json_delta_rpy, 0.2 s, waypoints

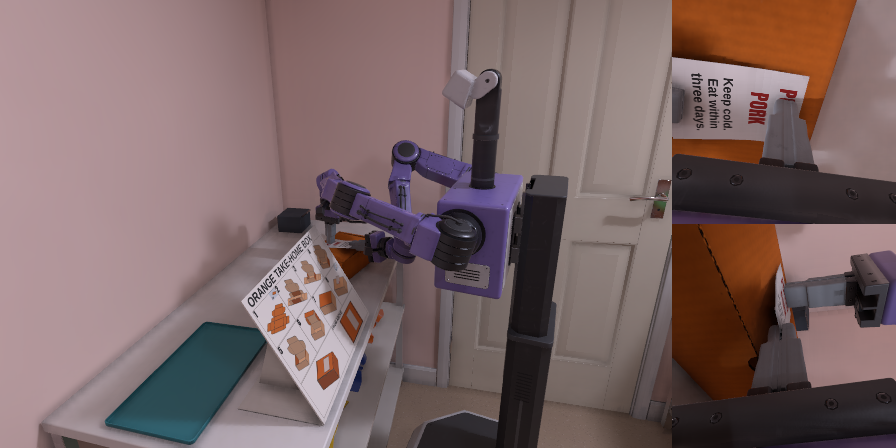R 465 -55 94, 96 -24 -17, 17 -4 99, 0. L 560 -65 96, 3 1 -100, 100 -8 3, 0. Base. Camera -133 1180 671, 45 -83 -34, -89 -46 -4

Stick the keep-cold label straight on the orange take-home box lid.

{"right": {"position": {"x": 0.8, "y": 0.2, "z": 0.1}, "rotation": {"roll": 0.2, "pitch": 0.1, "yaw": 0.6}}, "left": {"position": {"x": 0.0, "y": 0.0, "z": -8.0}, "rotation": {"roll": 0.0, "pitch": -0.1, "yaw": 0.0}}, "base": {"forward": -0.1, "left": 0.0, "turn_left": 0.0}}
